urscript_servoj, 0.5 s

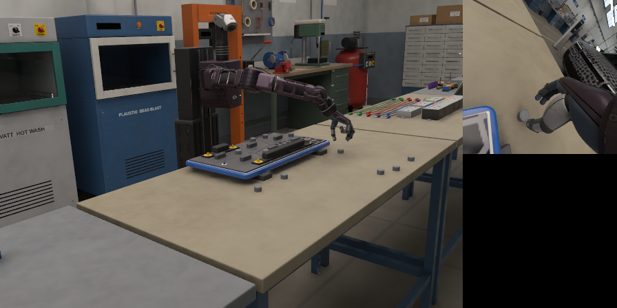R joints 95 33 -113 57 109 -39 -7, 672 -192 63, 0 0 -100, 90 44 0, 37, tips 13 15 105, 20 64 105, 5 64 105, -8 34 55, -18 33 50. Torso joints 628. Base. Camera 1048 -1898 468, -44 86 -26, 89 45 -3
servoj([1.6551, 0.5799, -1.9729, 0.9952, 1.9063, -0.6754, -0.1279])
rq_move(139)
set_thumb([0.013, 0.015, 0.105])
set_index([0.020, 0.064, 0.105])
set_middle([0.005, 0.064, 0.105])
set_ring([-0.008, 0.034, 0.055])
set_little([-0.018, 0.033, 0.050])
set_torso([0.628])
set_base([0.000, 0.000, 0.0000])

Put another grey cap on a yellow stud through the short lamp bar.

servoj([1.5434, 0.5571, -1.9422, 0.9367, 1.8897, -0.6100, -0.1678])
rq_move(146)
set_thumb([0.013, 0.016, 0.104])
set_index([0.020, 0.063, 0.105])
set_middle([0.005, 0.063, 0.105])
set_base([0.000, 0.000, 0.0005])
